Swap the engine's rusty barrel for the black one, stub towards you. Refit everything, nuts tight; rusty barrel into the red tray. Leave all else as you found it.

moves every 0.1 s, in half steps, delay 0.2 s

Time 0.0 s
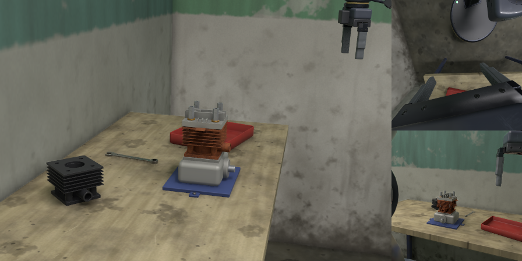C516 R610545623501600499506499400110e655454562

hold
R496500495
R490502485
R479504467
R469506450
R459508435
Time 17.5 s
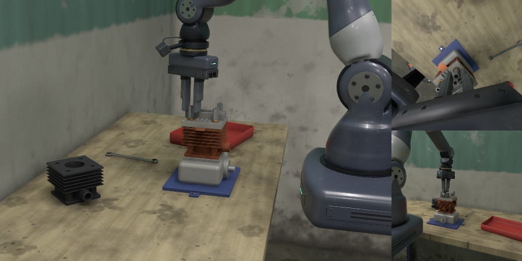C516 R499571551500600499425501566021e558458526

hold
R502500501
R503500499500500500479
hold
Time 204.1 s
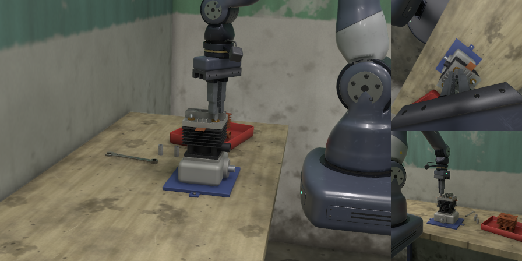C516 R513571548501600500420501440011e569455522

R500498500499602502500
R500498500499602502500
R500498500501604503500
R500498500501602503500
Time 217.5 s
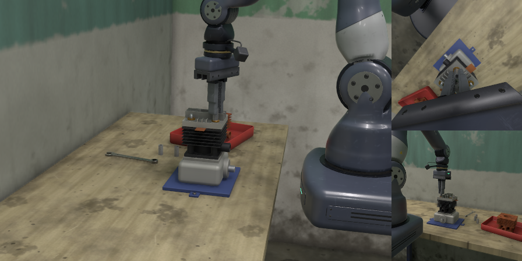C516 R513571548501600500430501429011e569455522

R500498500499606502500
R500498500499606502500
R500498500501606503500
R500500500501606503500
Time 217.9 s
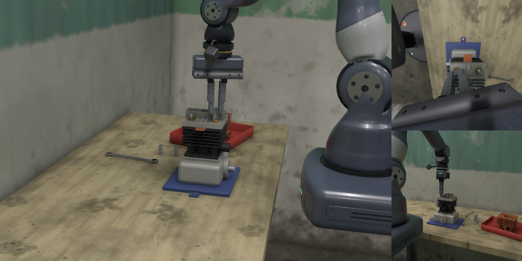C516 R513571548501600500401501510011e569455522

R500498500499606502500
R500498500499606502500
R500498500499606502500
R500498500499606502500
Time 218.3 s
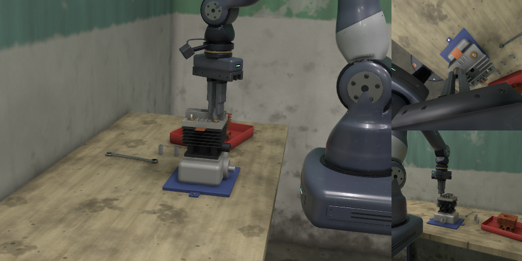C516 R513571548501600500430501572011e569455522

R500498500499606502500
R500498500501600503500
R500498500501566503500
R500498500499532502510
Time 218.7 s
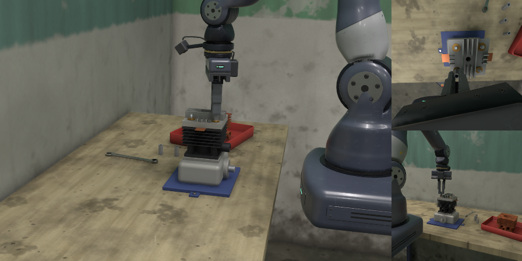C516 R513571548501600500511500599011e569455522

R500498500499510502500
hold
hold
hold
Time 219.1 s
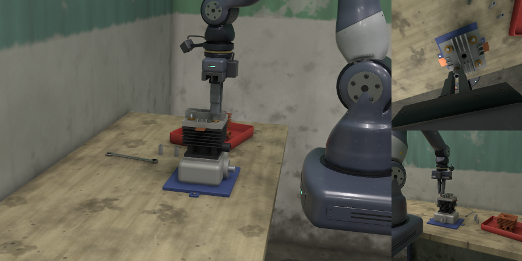C516 R513571548501600500525500597011e569455522

hold
hold
hold
hold
hold
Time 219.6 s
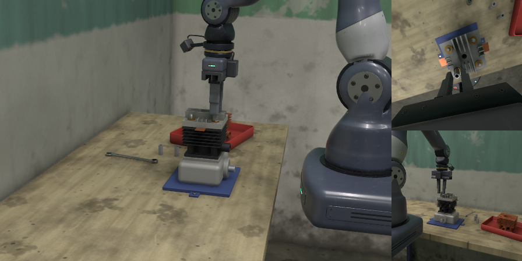C516 R513571548500600500525500597021e569455522

R502500501500458500500
R502500501502416501500
R500500500502402501500
R501500498501400498500
R500500500501400498500
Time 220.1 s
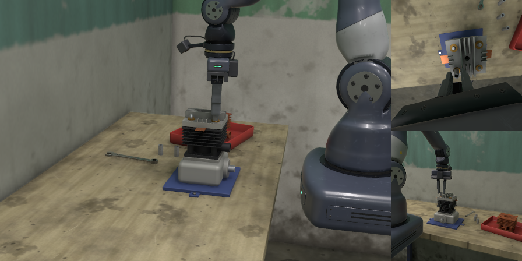C516 R513571548500600500494500600021e569455522

R502500501500400500500
R502500501500400500500
R502498501500400500500
R500498500500400500500
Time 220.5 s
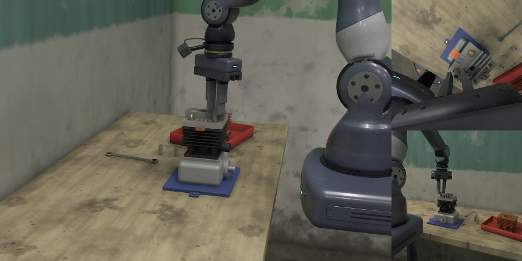C516 R513571548500600500427500568021e569455522

R500500500500400500500
R500500500502400501500
R500500500502400501500
R503500499501398498500
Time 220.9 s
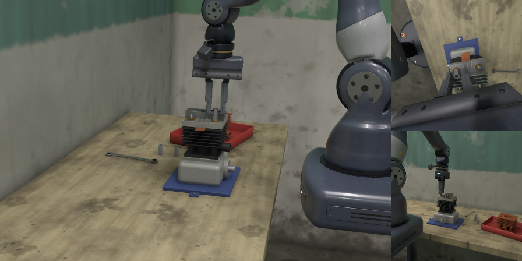C516 R513571548500600500400500499021e569455522

R502500501501400498500
R500500500500400500500
R500500500500400500500
R502498501500402500500
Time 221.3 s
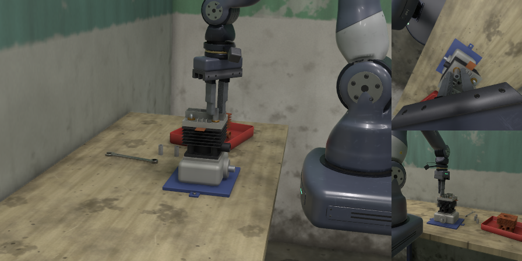C516 R513571548500600500428500430021e569455522

R502498501502400501500
R500500500502398501500
R500500500501398498500
R502500501501400498500
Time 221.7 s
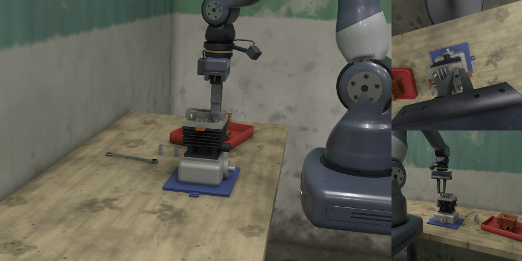C516 R513571548499600500505500400021e569455522

R502500501500406500500
R500498500500440500500
R500498500
hold
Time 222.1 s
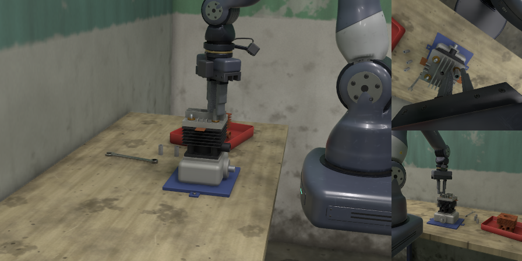C516 R513571548500600500565500424021e569455522

R502500501502500501479
hold
hold
hold
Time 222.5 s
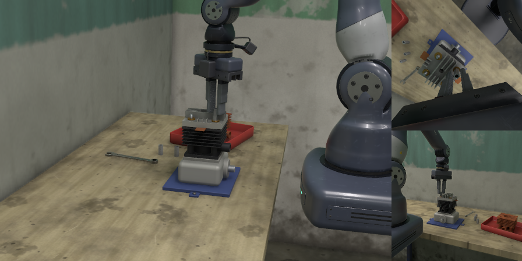C516 R513571548500600500571500430016e569455522

R500500500498508499500
R500500500498542499500
R500500500499578502500
R500500500499594502500
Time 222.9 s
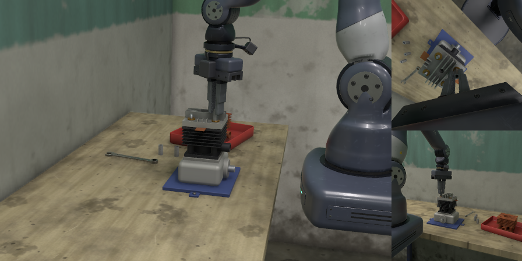C516 R513571548500600500570500428011e569455522

R500500500499600502500
R500500500499600502500
R500500500500602500500
R502500501500600500500
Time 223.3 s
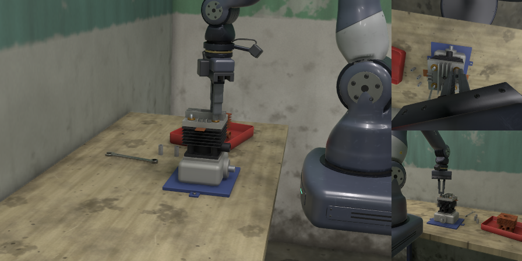C516 R513571548500600500504500400012e569455522

R502500501499600502500
R502500501499600502500
R500500500498600499500
R500500500498598499500
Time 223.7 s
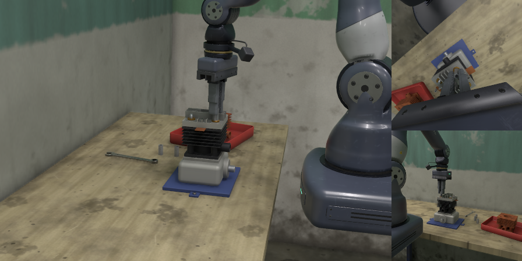C516 R513571548500600500442500418013e569455522

R500500500499602502500
R500500500499602502500
R500500500499598502500
R500500500500586500500
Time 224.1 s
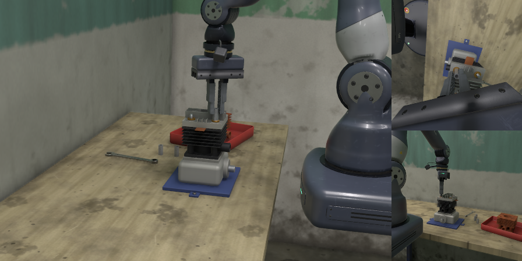C516 R513571548500600500401500488013e569455522

R500500500500568500500
R502500501499550502500
R502500501499536502500
R502500501500522500500
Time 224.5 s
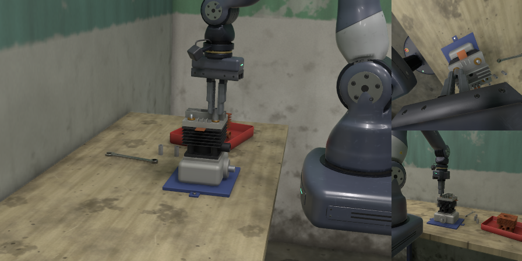C516 R513571548501600500409501541012e569455522

hold
hold
R500500500500504500514
hold
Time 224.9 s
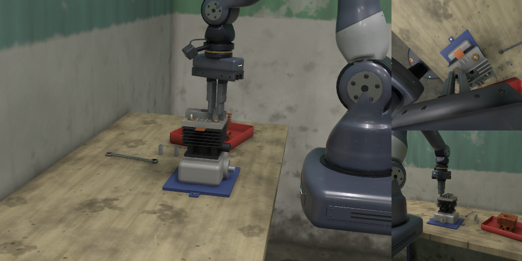C516 R513571548500600500416500554012e569455522

hold
hold
hold
hold
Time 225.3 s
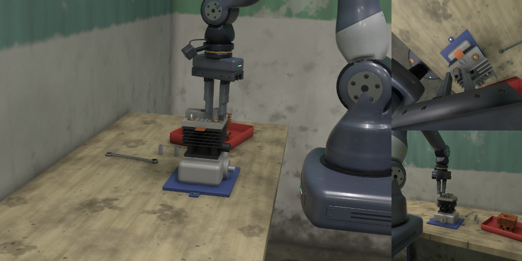C516 R513571548500600500417500556026e569455522

R502484501
R501468506500496500500
R496466527500486500500
R489474551500474500500
R484486576500470500500
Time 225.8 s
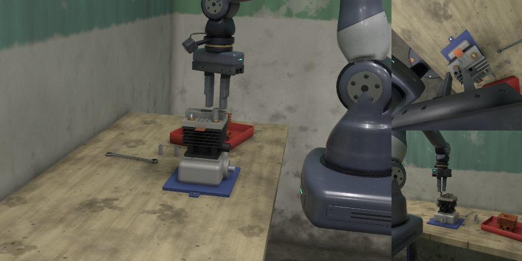C516 R513566550500600500414500552026e571455522

R480494596500470500500
R478500602502468501500
R479502600503466499500
R481508594503464499500
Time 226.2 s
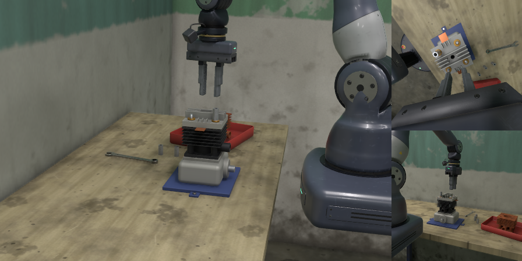C516 R509564567500600499406500533026e567456527

R483518588500464500500
R484528576500464500500
R485538567502464501500
R488548560502464501500
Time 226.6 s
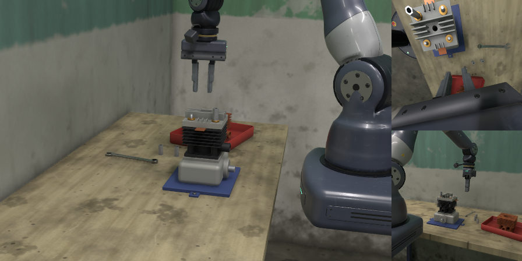C516 R505567587500600499400500507026e558461539

R491558552503464499500
R491568540503464499500
R492578533502464501500
R495584525500466500500
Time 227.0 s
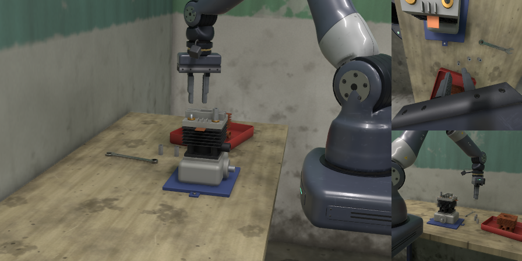C516 R502581600500600500403500476026e549471552

R497582515500470500500
R500570507502476501500
R501554503502484501500
R503536499502492501500
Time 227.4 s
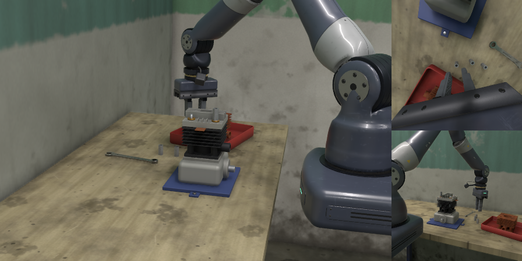C516 R501597604500600499410500456026e543479559

R501520498500490500500
R501508498500458500500
R500504500500422500500
R501502498500406500500
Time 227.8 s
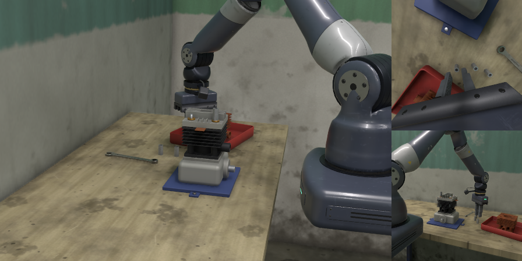C516 R501604604500600500416500445026e540483563

R501502498502402501500
R501504498503400499500
R502504501501400498500
R500504500501400498500
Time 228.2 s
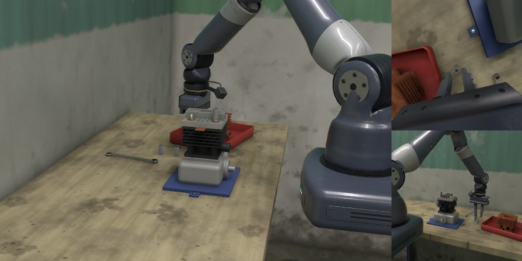C516 R501605604500600500472500404026e540484563

R501502498500402500500
R501502498500402500500
R502502501500402500500
R502502501502400501500
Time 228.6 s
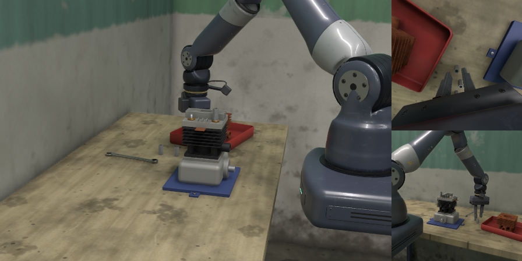C516 R501606604500600500545500411026e540484563

R501502498502400501500
R501502498501400498500
R501504498501408498500
R501502498500442500500
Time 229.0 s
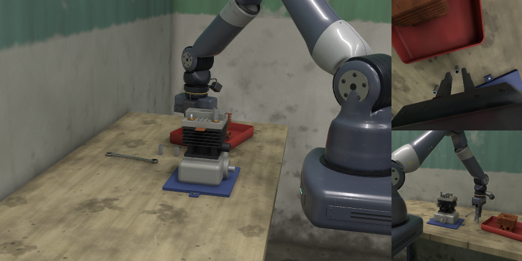C516 R501607604500600500597500474026e539485564

hold
hold
hold
hold
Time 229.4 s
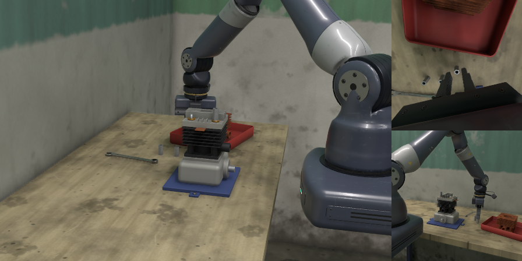C516 R501607604500600500600500499026e539485564

R502510501
R502520501
R501522498
R501518498
R501510498
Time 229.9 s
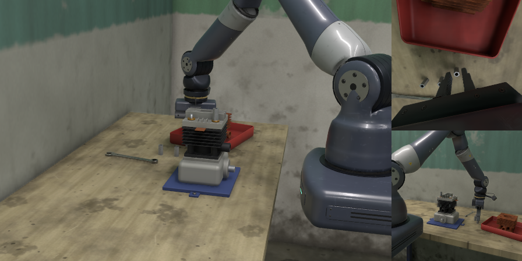C516 R501610604500600499600500499026e538486565

hold
hold
R500498500500500500474
hold
hold
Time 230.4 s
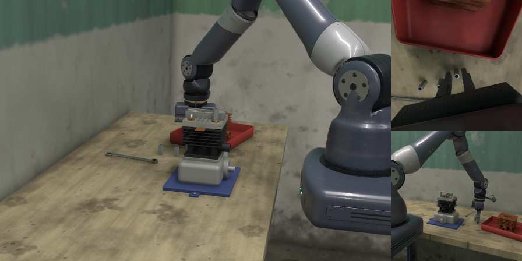C516 R501612604500600500600500499026e538488566

hold
hold
hold
hold
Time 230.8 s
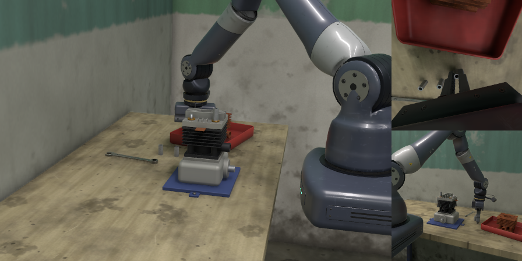C516 R501612604500600500600500499011e538488566

hold
R503480499
R503458499502498501500
R501432498502492501500
R501416496500484500500
R501404491498480499500
R501400488500476500500
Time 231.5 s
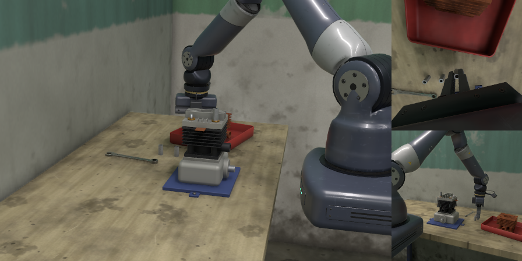C516 R501603604500600500600500502011e541483562

R503400482500474500500
R503402475500470500500
R502410465500468500500
R502418455499466497500
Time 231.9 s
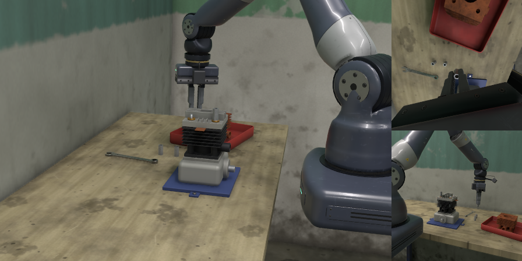C516 R501582602500600500598500520011e548472554

R503434446499466497500
R503452436500466500500
R502472426499466502500
R503486419500468500500
